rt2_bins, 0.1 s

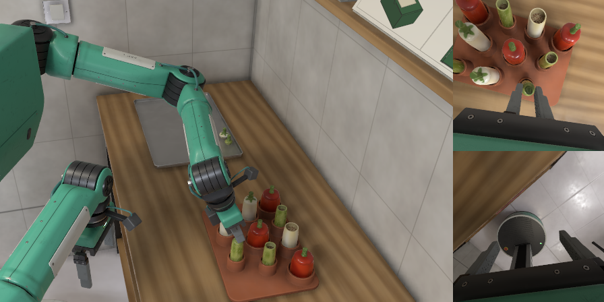R 397 -151 1039, 0 0 -100, 0 -100 0, 110. L 657 64 975, 31 20 -93, 54 -84 0, 22. Base. Camera 767 -844 1854, -13 81 -57, 98 19 5

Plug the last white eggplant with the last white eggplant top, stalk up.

0 128 128 128 128 128 128 0 126 135 144 128 128 128 204 128 128 128
